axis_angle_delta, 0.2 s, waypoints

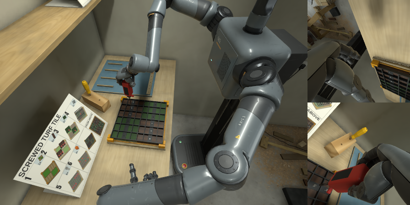R 569 -83 1114, -11 -25 -96, 93 -37 -1, 35, tips 18 20 123, 26 72 125, 6 71 124, -14 43 57. L 487 367 1037, -3 -97 -24, 76 -18 63, 94, tips 17 8 123, 29 -101 125, 6 -103 125, -13 -40 67. Base. Camera 448 561 1726, -3 -63 -77, -100 5 0

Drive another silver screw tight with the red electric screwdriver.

right position: -0.1 0.1 0.0; rotation: 0.93 -0.33 0.14 0.3; gripper: 2.0; thumb: 0.5 4.9 -2.2; index: -0.2 -2.5 -0.9; middle: 0.0 -2.5 -1.1; ring: 0.0 0.0 0.0
left position: -0.1 0.0 0.0; gripper: 9.4; thumb: 0.0 0.0 0.0; index: 0.0 0.0 0.0; middle: 0.0 0.0 0.0; ring: 0.0 0.0 0.0
base: 0.0 0.0 0.0
